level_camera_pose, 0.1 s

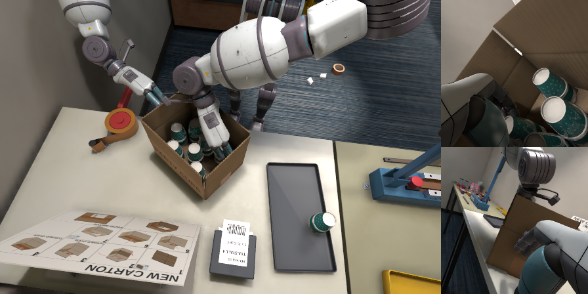R -195 706 522, 41 89 -18, 62 -42 -67, 110, tips 22 -7 153, 30 123 155, 6 124 154. L 24 691 348, 26 97 3, -39 7 92, 40, tips 20 -27 153, 30 -88 155, 6 -87 154. Base. Camera 784, 3 89 45, 100 -3 0
R451677380541589482562458433110t500500500i500500500m500500500 L506673337526597503461507592040t500500500i500500500m500500500 B500500500

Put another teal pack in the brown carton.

R451677380541589482562458433111i500501500 L506672337526597503461507592042t500501500i500499500m500498500
